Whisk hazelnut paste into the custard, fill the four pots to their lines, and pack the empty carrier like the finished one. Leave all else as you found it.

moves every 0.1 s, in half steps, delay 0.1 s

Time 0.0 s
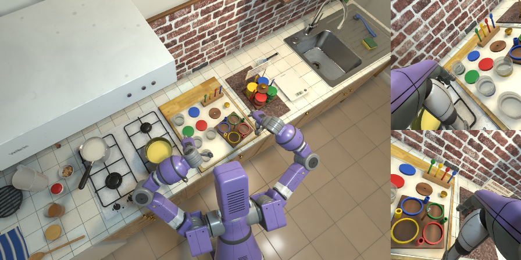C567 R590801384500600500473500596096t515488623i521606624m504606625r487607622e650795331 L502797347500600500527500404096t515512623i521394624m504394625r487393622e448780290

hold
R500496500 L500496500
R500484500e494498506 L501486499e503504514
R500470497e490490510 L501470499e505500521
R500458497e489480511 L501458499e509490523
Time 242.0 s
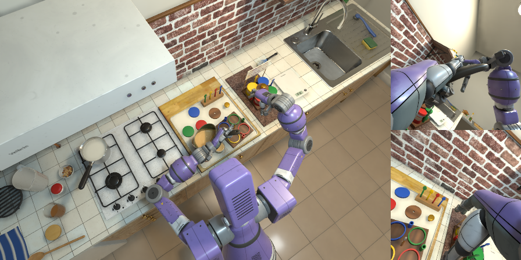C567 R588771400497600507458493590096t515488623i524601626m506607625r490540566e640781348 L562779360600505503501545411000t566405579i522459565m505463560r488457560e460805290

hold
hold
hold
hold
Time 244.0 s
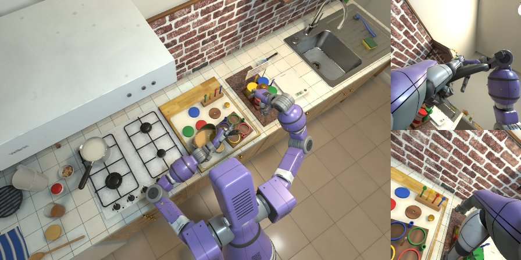C567 R588771400497600507458493590096t515488623i524601626m506607625r490540566e640781348 L562779360600504503501545411000t566405579i522459565m504463560r488457560e460805290

hold
hold
hold
hold
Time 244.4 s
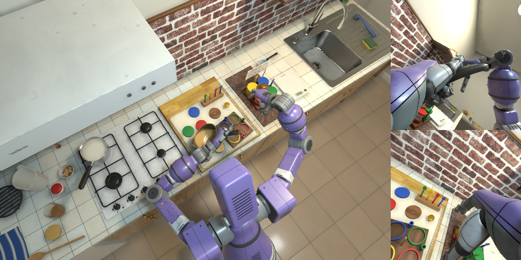C567 R588771400497600507458493590096t515488623i524601626m506607625r490540566e640781348 L562779360600504503501545411000t566405579i522459565m504463560r488457560e460805290

hold
hold
hold
hold
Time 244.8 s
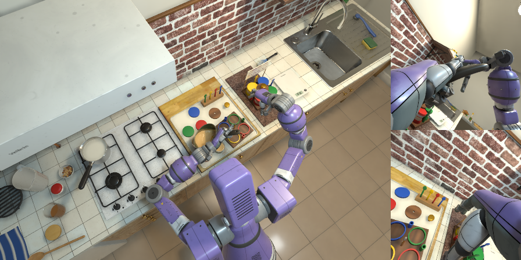C567 R588771400497600507458493590096t515488623i524601626m506607625r490540566e640781348 L562779360600504503501545411000t566405579i522459565m504463560r488457560e460805290

hold
hold
hold
hold
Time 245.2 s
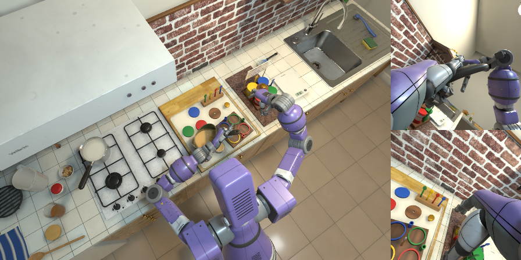C567 R588771400497600507458493590096t515488623i524601626m506607625r490540566e640781348 L562779360600504503501545411000t566405579i522459565m504463560r488457560e460805290

hold
hold
hold
hold
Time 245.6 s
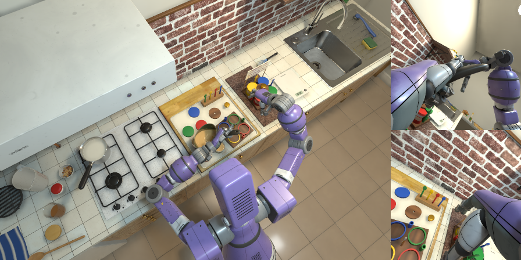C567 R588771400497600507458493590096t515488623i524601626m506607625r490540566e640781348 L562779360600504503501545411000t566405579i522459565m504463560r488457560e460805290

hold
hold
hold
hold
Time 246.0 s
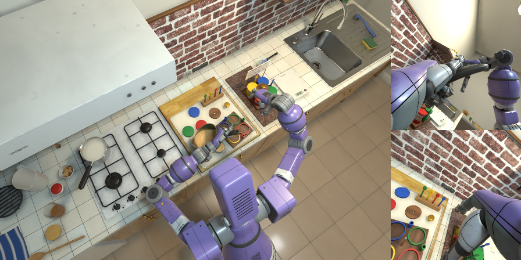C567 R588771400497600507458493590096t515488623i524601626m506607625r490540566e640781348 L562779360600504503501545411000t566405579i522459565m504463560r488457560e460805290

Lm501496494
hold
hold
hold
